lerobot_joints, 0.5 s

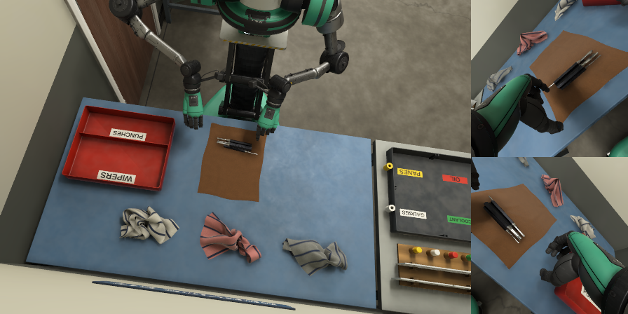R joints 45 68 -67 131 -148 61 -122, 404 -175 920, 1 0 -100, 98 21 1, 36, tips 15 23 124, 21 73 126, 4 75 125, -12 74 122, -27 76 110. L joints 9 30 -37 127 7 -80 36, 392 87 887, 1 0 -100, -98 19 -1, 51, tips 15 -2 125, 15 -92 127, 6 -44 74, -10 -41 66, -21 -39 60. Torso joints 330. Base. Camera 997 -25 2083, -36 2 -93, -13 99 7
{"right_j1.pos": 44.6, "right_j2.pos": 68.3, "right_j3.pos": -67.0, "right_j4.pos": 130.9, "right_j5.pos": -148.2, "right_j6.pos": 60.8, "right_j7.pos": -122.1, "right_grip.pos": 38, "right_thumb_x.pos": 15.2, "right_thumb_y.pos": 22.7, "right_thumb_z.pos": 124.0, "right_index_x.pos": 20.8, "right_index_y.pos": 73.4, "right_index_z.pos": 125.5, "right_middle_x.pos": 4.3, "right_middle_y.pos": 74.6, "right_middle_z.pos": 125.5, "right_ring_x.pos": -12.2, "right_ring_y.pos": 73.7, "right_ring_z.pos": 121.7, "right_little_x.pos": -27.5, "right_little_y.pos": 76.1, "right_little_z.pos": 109.6, "left_j1.pos": 8.6, "left_j2.pos": 30.4, "left_j3.pos": -36.9, "left_j4.pos": 126.7, "left_j5.pos": 6.7, "left_j6.pos": -79.7, "left_j7.pos": 36.3, "left_grip.pos": 53, "left_thumb_x.pos": 15.1, "left_thumb_y.pos": -1.8, "left_thumb_z.pos": 124.7, "left_index_x.pos": 15.0, "left_index_y.pos": -91.5, "left_index_z.pos": 126.9, "left_middle_x.pos": 6.1, "left_middle_y.pos": -43.7, "left_middle_z.pos": 74.1, "left_ring_x.pos": -10.3, "left_ring_y.pos": -40.5, "left_ring_z.pos": 65.7, "left_little_x.pos": -21.4, "left_little_y.pos": -39.1, "left_little_z.pos": 59.5, "t1.pos": 329.9, "forward.pos": 0.0, "left.pos": 0.0, "turn_left.pos": 0.0}

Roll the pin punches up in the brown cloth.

{"right_j1.pos": 42.6, "right_j2.pos": 58.5, "right_j3.pos": -70.3, "right_j4.pos": 128.7, "right_j5.pos": -156.3, "right_j6.pos": 65.3, "right_j7.pos": -119.1, "right_grip.pos": 23, "right_thumb_x.pos": 15.7, "right_thumb_y.pos": 27.9, "right_thumb_z.pos": 123.4, "right_index_x.pos": 20.8, "right_index_y.pos": 67.2, "right_index_z.pos": 125.0, "right_middle_x.pos": 4.3, "right_middle_y.pos": 69.7, "right_middle_z.pos": 124.7, "right_ring_x.pos": -12.2, "right_ring_y.pos": 69.9, "right_ring_z.pos": 121.7, "right_little_x.pos": -27.5, "right_little_y.pos": 72.1, "right_little_z.pos": 109.6, "left_j1.pos": 8.0, "left_j2.pos": 31.5, "left_j3.pos": -37.0, "left_j4.pos": 125.5, "left_j5.pos": 8.1, "left_j6.pos": -76.3, "left_j7.pos": 34.6, "left_grip.pos": 25, "left_thumb_x.pos": 15.1, "left_thumb_y.pos": -21.3, "left_thumb_z.pos": 124.3, "left_index_x.pos": 14.8, "left_index_y.pos": -74.8, "left_index_z.pos": 125.5, "left_middle_x.pos": 6.0, "left_middle_y.pos": -43.8, "left_middle_z.pos": 74.4, "left_ring_x.pos": -10.5, "left_ring_y.pos": -40.6, "left_ring_z.pos": 65.9, "left_little_x.pos": -21.7, "left_little_y.pos": -39.2, "left_little_z.pos": 59.1, "t1.pos": 329.9, "forward.pos": 0.0, "left.pos": 0.1, "turn_left.pos": 0.0}
